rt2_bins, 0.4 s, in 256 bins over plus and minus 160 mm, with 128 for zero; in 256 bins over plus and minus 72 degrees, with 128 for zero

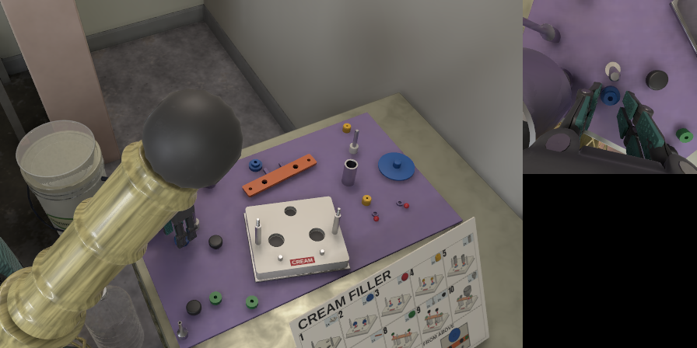R 494 -182 52, 0 0 -100, -19 -98 0, 38. Base. Camera 27 -761 1132, 51 38 -77, 59 -81 0

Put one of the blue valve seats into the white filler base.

0 129 128 118 128 128 128 168 128 128 128
